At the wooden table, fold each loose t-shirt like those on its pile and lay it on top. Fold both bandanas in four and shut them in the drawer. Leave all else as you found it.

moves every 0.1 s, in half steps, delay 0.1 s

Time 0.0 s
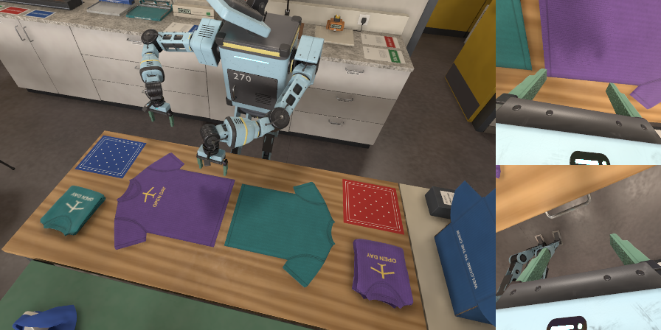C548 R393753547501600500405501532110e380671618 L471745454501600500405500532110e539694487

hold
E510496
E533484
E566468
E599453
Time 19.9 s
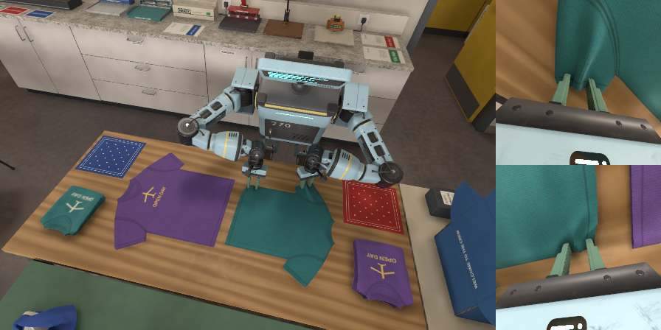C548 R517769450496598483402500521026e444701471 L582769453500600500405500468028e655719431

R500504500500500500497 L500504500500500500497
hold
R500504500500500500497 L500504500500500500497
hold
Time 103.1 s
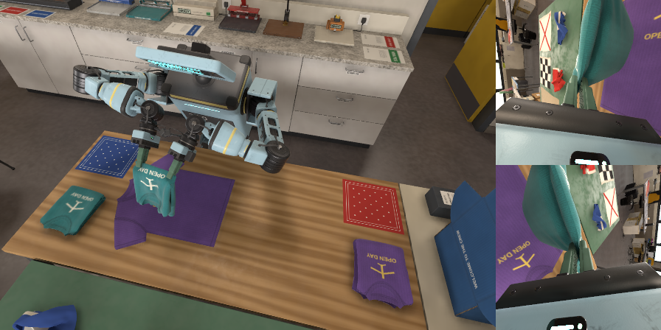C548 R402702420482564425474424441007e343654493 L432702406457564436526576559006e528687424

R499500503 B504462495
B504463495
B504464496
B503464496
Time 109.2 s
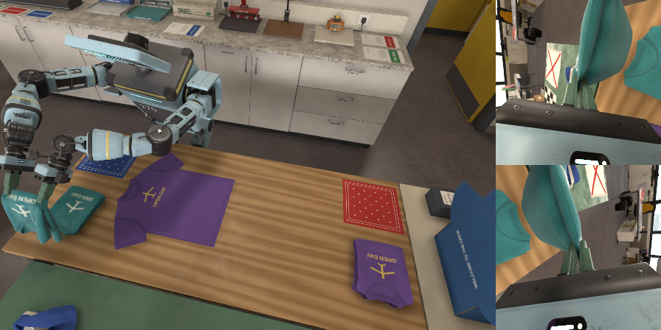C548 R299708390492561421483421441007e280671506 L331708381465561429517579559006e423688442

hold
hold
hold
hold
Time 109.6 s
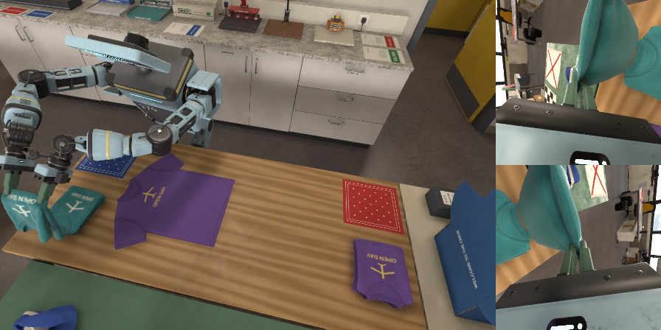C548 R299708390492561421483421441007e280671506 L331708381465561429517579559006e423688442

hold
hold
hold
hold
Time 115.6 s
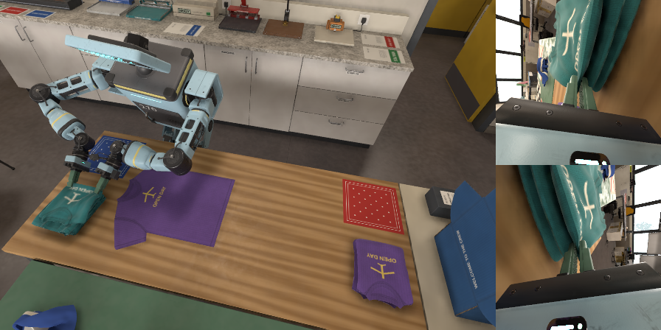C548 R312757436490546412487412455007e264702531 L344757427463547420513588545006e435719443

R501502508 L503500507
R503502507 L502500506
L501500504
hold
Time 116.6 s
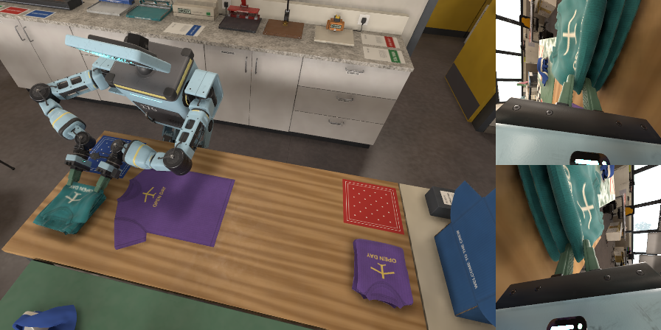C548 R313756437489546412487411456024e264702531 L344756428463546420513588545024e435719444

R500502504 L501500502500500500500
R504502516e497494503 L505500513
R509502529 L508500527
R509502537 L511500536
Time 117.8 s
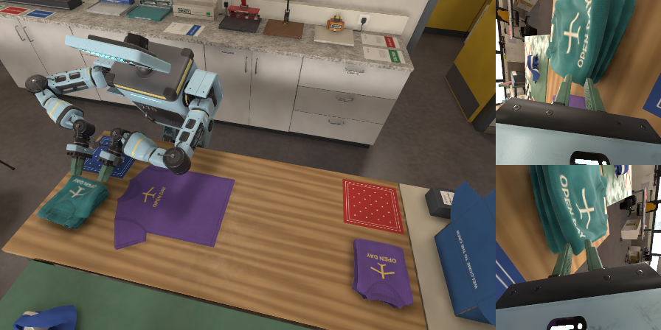C548 R316748448492563423483423439025e261691535 L347748439465563430517577561024e435716442

R501476502517500494500 L501476502517500494500
R501482502515500494500 L501482502516500496500
R501486502512500498500e500470496 L501486502512500498500
R501492502e502480495 L501492502
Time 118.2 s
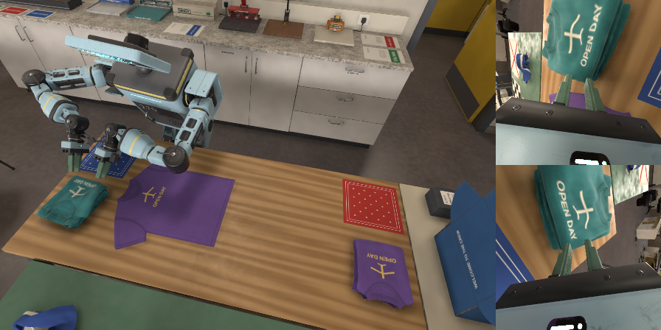C548 R316744448495572431480432430025e261685534 L347744440468572439520568570024e435714442

R500496500502500499500e503494497 L500496500502500499500
hold
R500500500
hold
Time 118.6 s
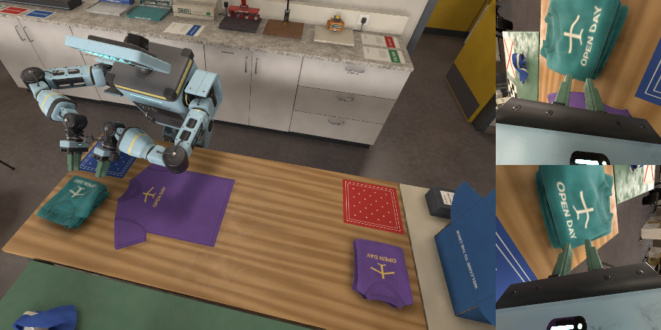C548 R316743448495573432480433429025e261684534 L347743440468574440520567572024e435714442

hold
B499501500
B497505502
B494510504
B491515506
B488520507
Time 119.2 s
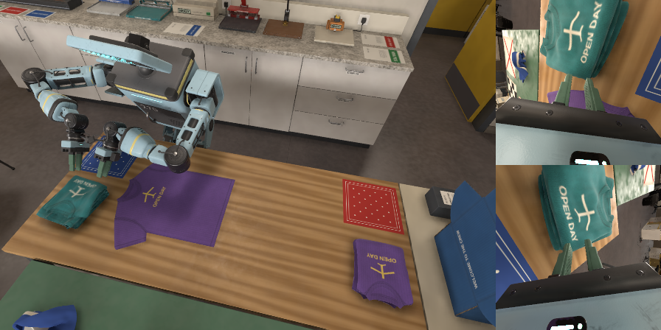C548 R320743448496573432480433429025e266684534 L351743440469574440520567572024e440714443

B486524509
L503500501 B484528511
B481531512
B480533512
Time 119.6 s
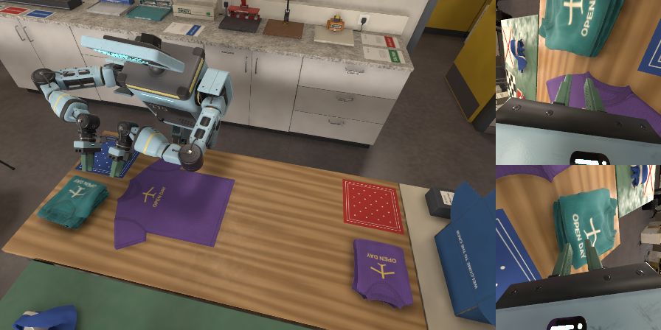C548 R336743448498573432482433428025e281684532 L368743441471574439518567572024e458714447

B479534513
B479535513
B478536514
B479535514
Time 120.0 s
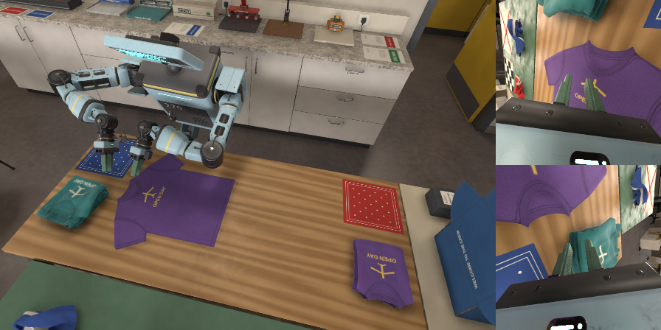C548 R358743449501573432485433427025e300684530 L390743443473574438515567573024e480714453

B480534513
B481532512
B482529511
B484525509
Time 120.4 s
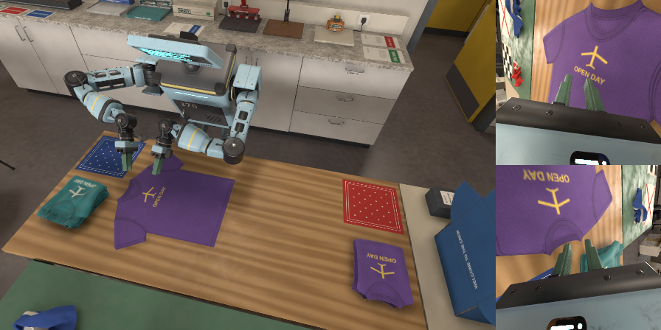C548 R379743451503573432488433427025e317684530 L412743446475574437512567573024e500714459

B487521508
B490517507
B493512505
B496507502
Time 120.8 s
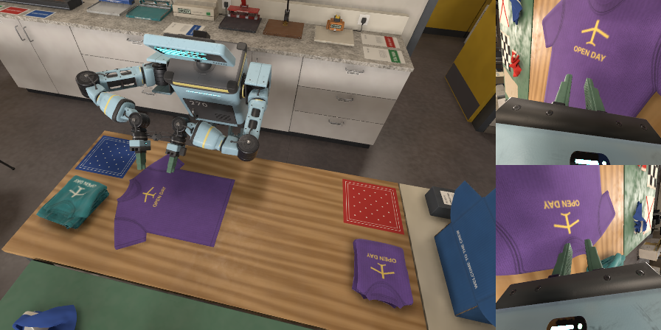C548 R392743452505573432490433427025e326684530 L425743448477574436510567574024e511714463

hold
hold
hold
hold
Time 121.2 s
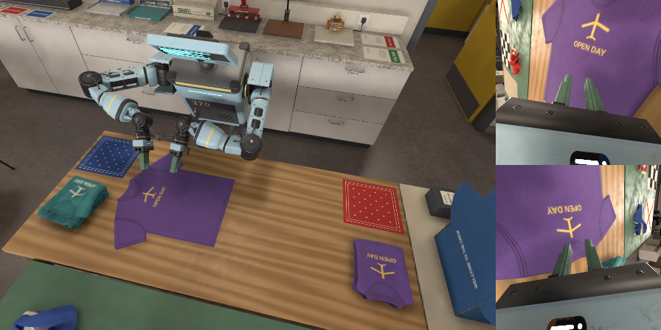C548 R393743453505573432490433427025e327684530 L426743448477574436510567574024e512714463

hold
R494504491506500501516 L514504487504500499516
R488510482510502500500 L525510472509500496500
R486512474514502499500 L535514462513500495500
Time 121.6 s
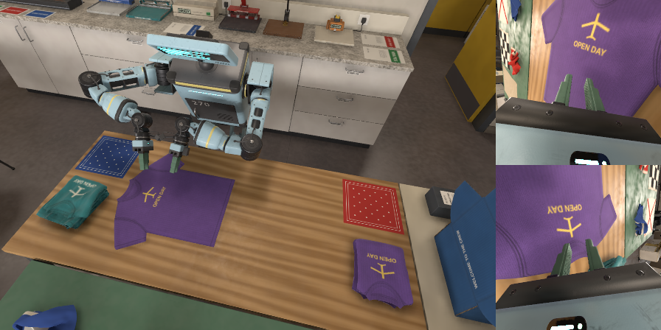C548 R392744451505575434490435425040e328683529 L428743446478575438510565575036e515714462

R486514472516502501500 L538514459515502495500
R483516469518504500500 L543516454517502494500
R478518466520504500500 L548518449519500492500
R478518464520504500500 L553518443521500491500
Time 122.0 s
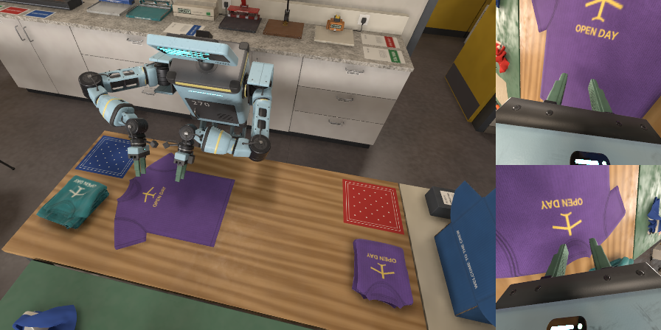C548 R389747445503583445488445417041e331682523 L437747437481583448514555582040e524714462

R477518462523504501500 L555518443521500493500
R475520460525504501500e528492461 L557520441523500493500
R477520460525504501500e530496461 L558520438523502491500
R477518460524504499500e534504458 L560520436523502491500
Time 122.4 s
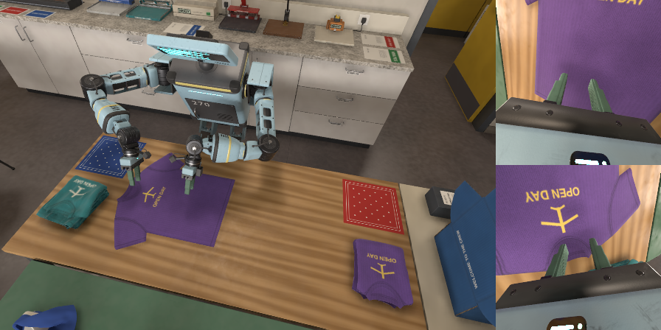C548 R383751436502592460486461409041e337681515 L449751424486592463517539591040e531712461

R475518460524504499500e538506457 L560518436523500491500
R475518460523504501500 L557518441521500491500
R477518460523504501500 L555518443521500491500
R478520464523504501500 L554520445521500493500
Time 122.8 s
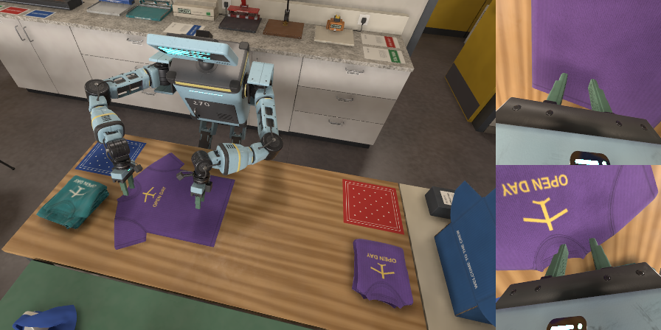C548 R378755427501597478483478404041e346683505 L462756410492597479519522596040e532709461

R478514466520504500500 L550514448519500494500
R481514469518504500500 L545514453517502492500
R482514473516504501500 L538512457515502493500
R484510475513502501500 L535510462513500495500
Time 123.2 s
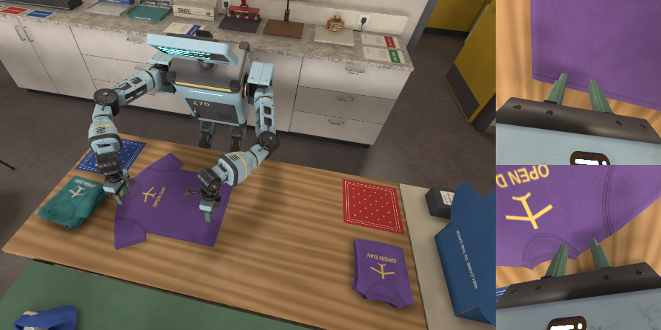C548 R374759420501600493481494402041e359689496 L473759399497600494521507598040e524706460

R488508480511502502500 L530508469509500496500
R494506491506502501500 L519506484505500497500
hold
hold
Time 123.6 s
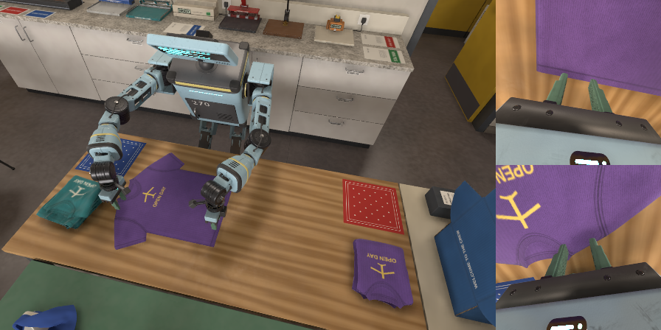C548 R372760416500600500479500402041e366692492 L478761394500600501521499598040e518704460

hold
hold
R500500498
R498504498 L500504498
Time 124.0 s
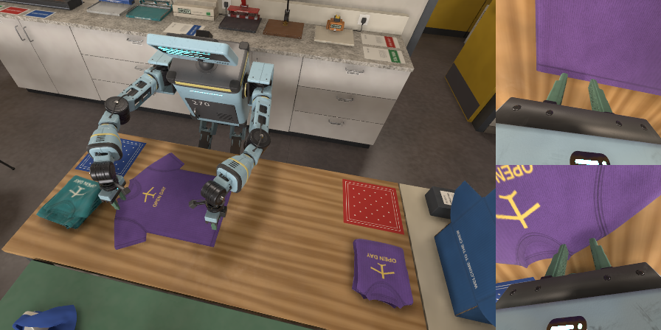C548 R371760416500600500479500402041e366692492 L478760394500600500521500598040e518704460

R498510500 L500510498
R498518500 L502518500
R496522499 L502524500
R496524499 L502526498
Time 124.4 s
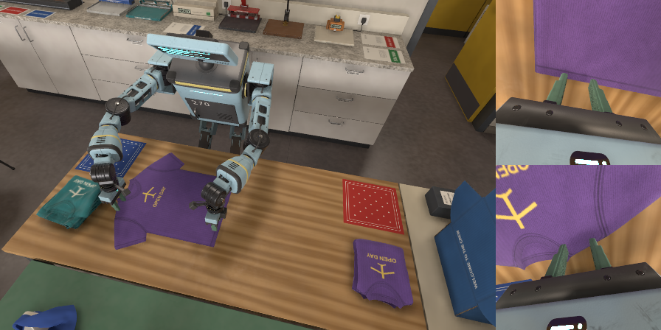C548 R371764416500600500479500402041e367694492 L479764394500600500521500598040e517705460

R498526500 L500526498
R498526500 L500524500
R500520500 L500520500
R500512500 L500512500
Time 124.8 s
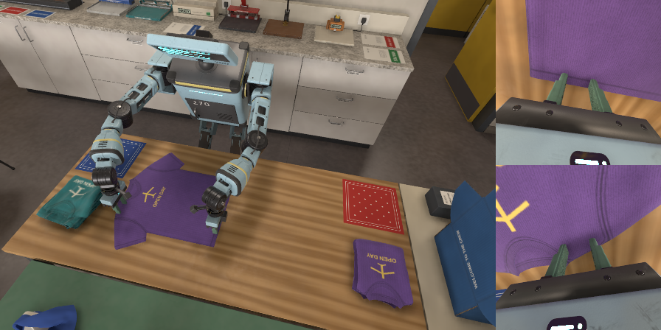C548 R370769416500600500479500402041e368697492 L479769393500600500521500598040e516707461

R500506500 L500506500
hold
hold
R500504500500500500490 L500504500500500500490
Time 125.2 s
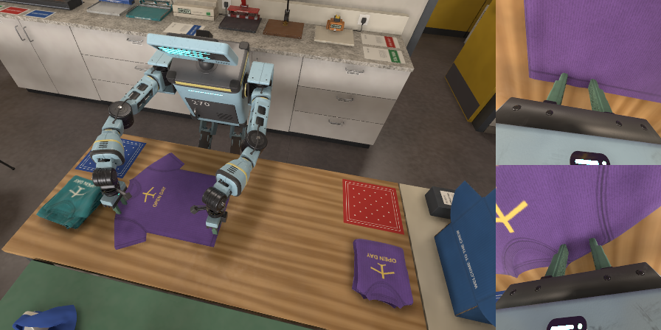C548 R370769416500600500479500402041e368697492 L479769393500600500521500598040e515707461

R500504500500500500490 L500504500500500500490
R500504500500500500490 L500506500500500500490
R500504500500500500490 L500506500500500500490
R500504500500500500490 L502504500500498500490
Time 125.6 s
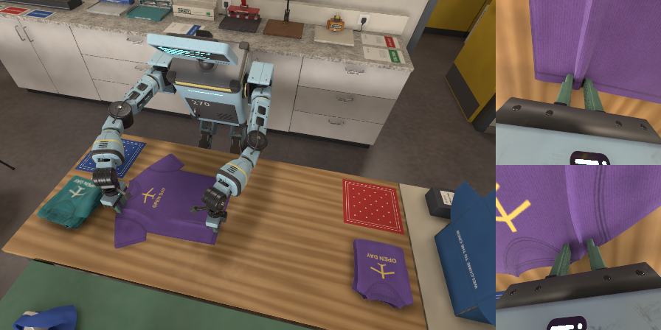C548 R371769416500600499479500402021e368697492 L478769393500600500521500598021e516707461

R500504498500500500490 L502504500500498500490
R500504498500500500490 L502506500502500500494
R500504500502500502494 L500506502502500500495
R500504500502500502495 L500504502
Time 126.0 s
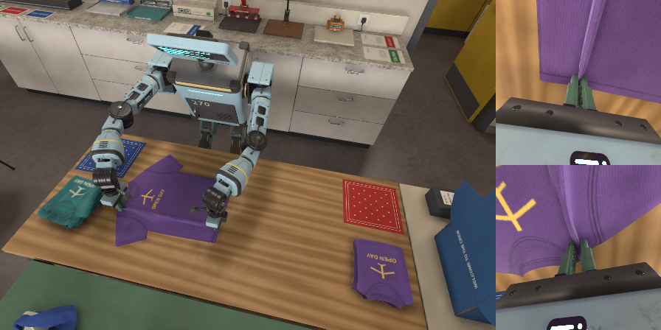C548 R370769416500600500479500402004e369697491 L478769393500600500521500598004e515707461

R500506500500500500500 L502504500500500500500
hold
hold
hold
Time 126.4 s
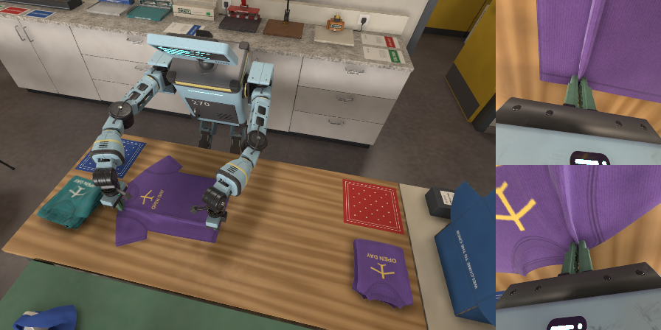C548 R371769416500600500479500402004e369697491 L478769393500600500521500598004e516707461

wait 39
R500492500 L502492500498500500500
R500478500498500500500 L502478500
R500466500494500501500e472468510 L504466501496500501500
R498460502494500501500 L502460502494500501500
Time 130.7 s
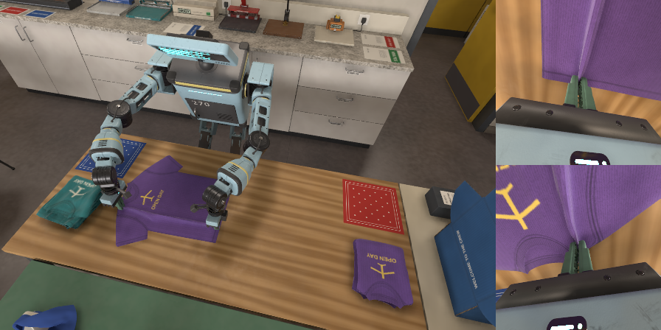C548 R371765416500600498479498402004e365694493 L479765393499600498521502598004e520707460

R502458502494500501500 L504458499494500501500e532482495
R502458498492500502500 L503456497492500502500
R502454498490500502500 L505456497490500502500
R503450497488500503500 L503452497490500502500
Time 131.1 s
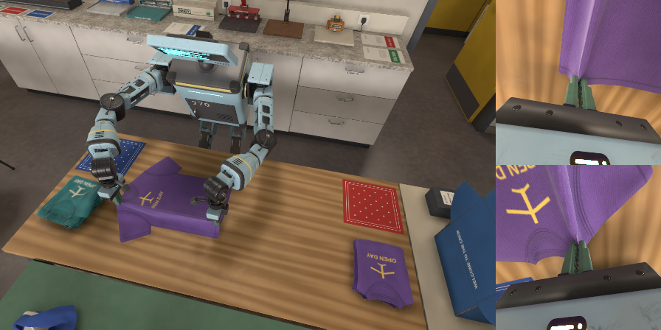C548 R371755416498600492479491403004e359687495 L480756393498600492521509597004e527703459

R503450497488500503500 L506450499488500503500
R503448497486500503500e479460517 L507448496486500503500
R505446497484500503500 L507446494484500503500
R505444495484500503500 L507444494482500504500
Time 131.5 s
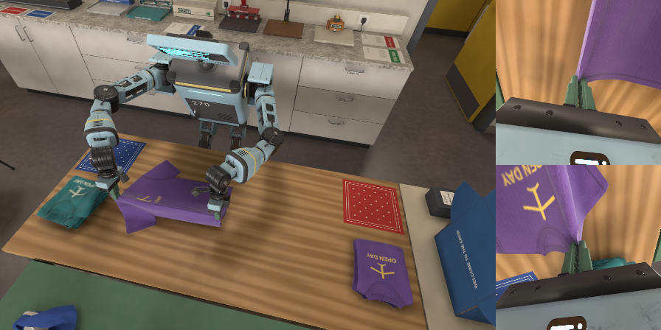C548 R372744415496598481480480404004e354679499 L481744392496598481520519596004e534700459

R507446494482500504500 L509446496482500504500
R507442492480500504500 L509442494482500504500
R507440492480500504500 L509440492480500504500
R506440490480500504500e489468517 L508438490478500505500
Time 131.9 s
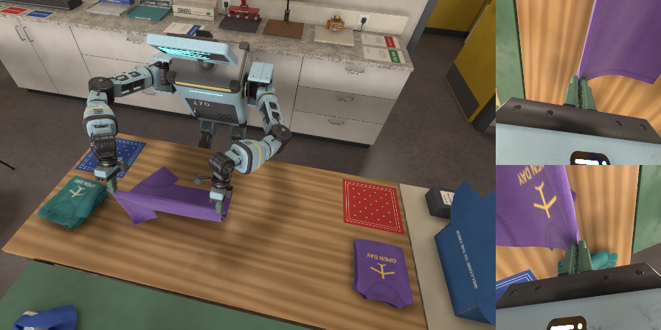C548 R374731414493594467480467408004e350673504 L483731391493594467520533592004e541696460

R508438488478500505500e493466514 L509440486478500505500
R507438484478500505500e495470513 L509440484478500505500
R506438482478500505500 L508438482478500505500
R508442480478500505500 L508442480478500505500
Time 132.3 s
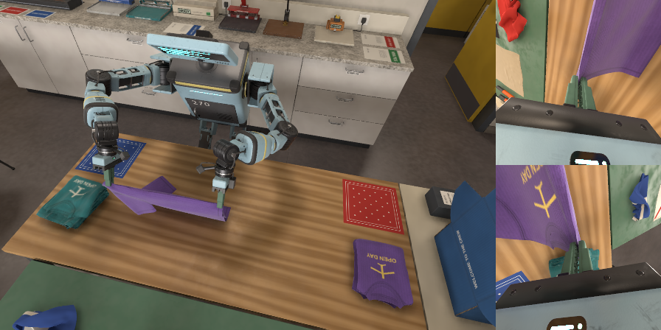C548 R375717411490587452482451415004e349666507 L484718387490587452518549585004e546693461

R507440478478500505500 L507440478478500505500e515476503
R507440476478500505500 L507438476478500505500
R507440476478500505500 L507440478478500505500
R507440476477500505500 L509442476478498505500
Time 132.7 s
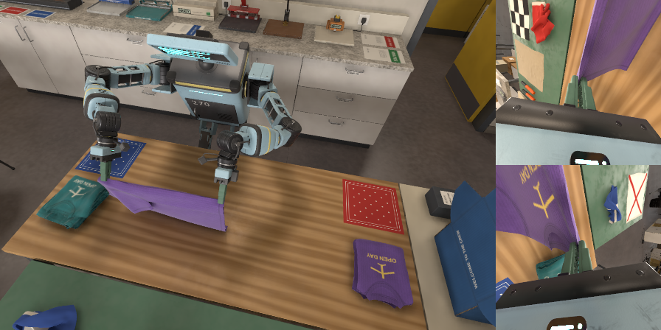C548 R377704405487578439484438424004e349662508 L486704382487578439516563576004e549688462

R507442476477500505500 L507444474478498505500
R505444474479500507500e509482502 L507444474478500505500
R504446472480500504500e514478499 L506446472478500505500
R503450469480500504500 L506450470480500504500
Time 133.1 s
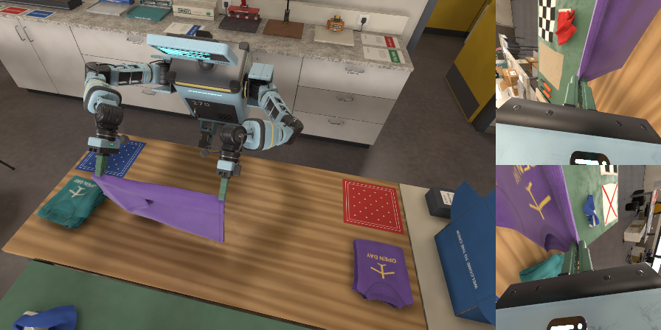C548 R378692400485567427486425435004e351659508 L487692376484567427513575565004e550686462

R501456467480500504500 L501456467482500504500
R501460465482500504500 L500460463482500504500
R498464462484500503500 L500464461482500504500
R499468459484500503500 L500466461484500503500
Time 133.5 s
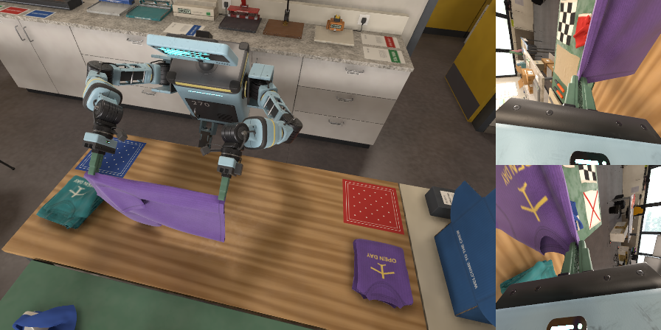C548 R378682392483556419488417445004e355658506 L488683369483556419511583555004e548684461

R500470461484500503500 L500470461484500503500
R498472462486500503500 L498472462484500503500
R496474464486500503500 L498474462486500501500
R499476466488502503500 L498474464488500501500
